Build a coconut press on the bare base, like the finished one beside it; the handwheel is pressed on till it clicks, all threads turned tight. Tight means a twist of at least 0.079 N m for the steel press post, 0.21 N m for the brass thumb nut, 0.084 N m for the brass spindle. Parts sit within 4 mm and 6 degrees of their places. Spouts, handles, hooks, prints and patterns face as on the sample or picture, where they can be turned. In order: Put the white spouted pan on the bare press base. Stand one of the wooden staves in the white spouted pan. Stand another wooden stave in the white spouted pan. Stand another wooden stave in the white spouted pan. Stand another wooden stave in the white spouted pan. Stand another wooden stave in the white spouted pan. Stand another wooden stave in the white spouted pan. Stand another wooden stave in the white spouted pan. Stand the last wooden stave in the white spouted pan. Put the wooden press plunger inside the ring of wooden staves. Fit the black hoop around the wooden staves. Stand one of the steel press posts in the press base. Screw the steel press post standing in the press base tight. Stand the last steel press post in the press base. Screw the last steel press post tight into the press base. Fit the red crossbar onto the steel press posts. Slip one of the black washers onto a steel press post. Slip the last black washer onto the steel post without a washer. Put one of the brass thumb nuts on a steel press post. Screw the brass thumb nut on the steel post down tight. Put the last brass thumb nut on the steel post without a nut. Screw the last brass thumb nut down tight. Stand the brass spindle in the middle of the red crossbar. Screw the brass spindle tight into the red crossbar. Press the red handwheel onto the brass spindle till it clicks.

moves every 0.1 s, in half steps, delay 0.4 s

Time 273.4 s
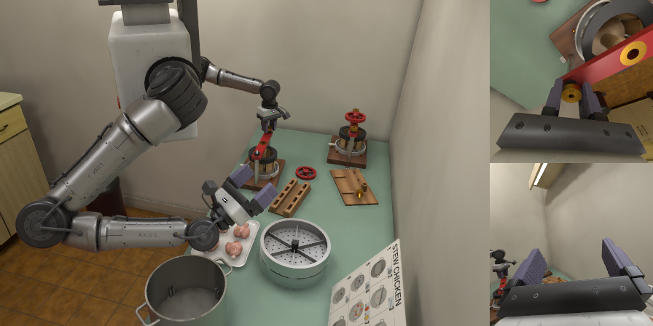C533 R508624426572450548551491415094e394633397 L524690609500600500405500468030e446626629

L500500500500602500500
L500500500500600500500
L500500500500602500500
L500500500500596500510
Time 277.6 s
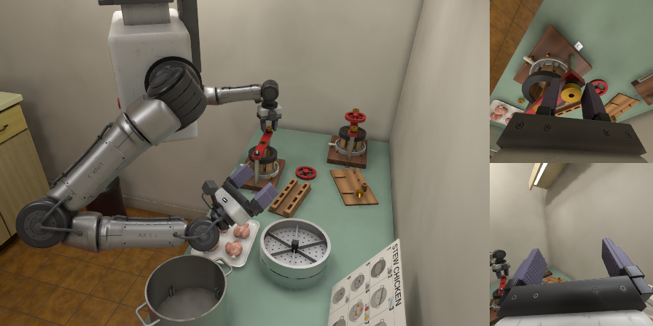C533 R508624425572450548551491415094e394633397 L523691609500600500590500543039e442651609

hold
L500500500500502500493
L500500500500500500493
L500500500500500500500
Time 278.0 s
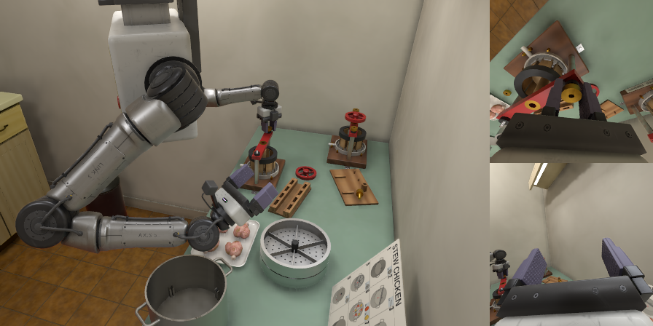C533 R508624426572450548551491415094e394633397 L524691609500600500587500549030e442651608

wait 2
L500500500500544500500
L500500500500586500500
L500500500500600500500
L500500500500600500500
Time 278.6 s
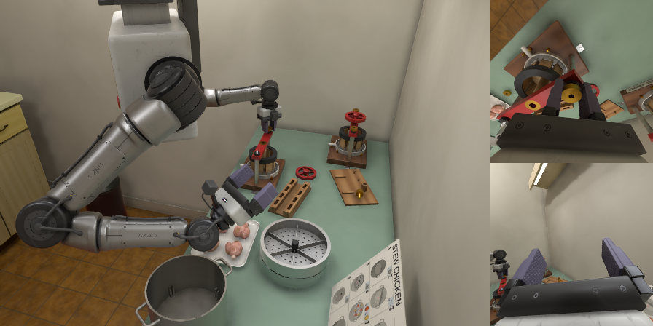C533 R508624426572450548551491415094e394633397 L524691609500600500587500549029e442651608

L500500500500602500500
L500500500500602500500
L500500500500602500500
L500500500500602500500
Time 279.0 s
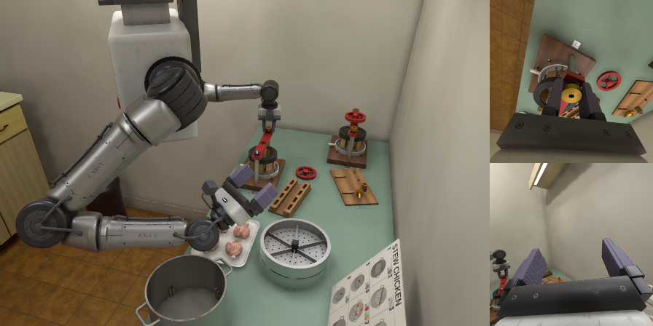C533 R508625426572450548551491415094e394633397 L523691609500600500598500481029e442645615

L500500500500602500500
L500500500500602500500
L500500500500602500500
L500500500500602500500
